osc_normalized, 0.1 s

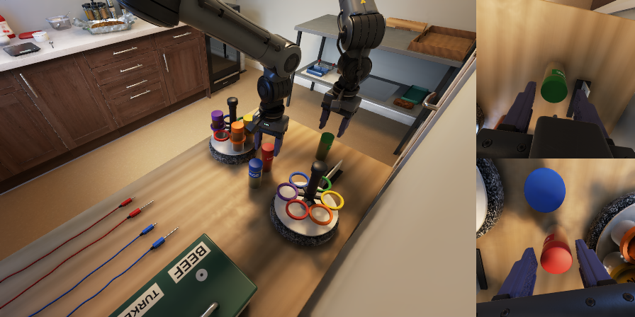R 431 41 103, 0 0 -100, -97 -26 0, 54. L 541 238 129, 0 1 -100, 100 0 0, 54. Base. Camera 738 -401 579, -50 50 -70, 71 70 -1

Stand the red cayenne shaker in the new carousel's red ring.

[0.000, -0.001, -0.004, 0.000, 0.000, 0.000, -0.16, 0.000, 0.000, 0.000, 0.000, 0.000, 0.000, -0.15, 0.000, 0.000, 0.000]
